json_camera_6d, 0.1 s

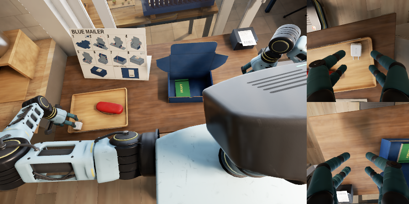R 434 -110 711, 10 40 91, -100 3 9, 32, tips 19 -24 131, 19 24 131, -19 24 131, -19 -25 131. L -438 103 836, 10 40 91, -99 -7 14, 52, tips 19 34 131, 19 -34 131, -19 -34 131, -19 34 131. Base. Camera 859, -10 -40 -91
{"right": {"position": [0.434, -0.110, 0.711], "rotation": [-0.011, 0.917, -0.398, -0.995, 0.029, 0.094], "gripper": 0.032, "thumb": [0.019, -0.024, 0.131], "index": [0.019, 0.024, 0.131], "middle": [-0.019, 0.024, 0.131], "ring": [-0.019, -0.025, 0.131]}, "left": {"position": [-0.438, 0.103, 0.836], "rotation": [-0.118, 0.915, -0.386, -0.988, -0.071, 0.135], "gripper": 0.052, "thumb": [0.019, 0.034, 0.131], "index": [0.019, -0.034, 0.131], "middle": [-0.019, -0.034, 0.131], "ring": [-0.019, 0.034, 0.131]}, "base": [0.000, 0.000, 0.000]}

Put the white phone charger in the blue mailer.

{"right": {"position": [0.434, -0.110, 0.711], "rotation": [-0.011, 0.917, -0.398, -0.995, 0.029, 0.094], "gripper": 0.032, "thumb": [0.019, -0.024, 0.131], "index": [0.019, 0.024, 0.131], "middle": [-0.019, 0.024, 0.131], "ring": [-0.019, -0.025, 0.132]}, "left": {"position": [-0.429, 0.117, 0.869], "rotation": [0.037, 0.914, -0.404, -0.995, 0.073, 0.074], "gripper": 0.055, "thumb": [0.019, 0.036, 0.131], "index": [0.019, -0.036, 0.131], "middle": [-0.019, -0.035, 0.131], "ring": [-0.019, 0.035, 0.131]}, "base": [0.000, 0.000, 0.000]}
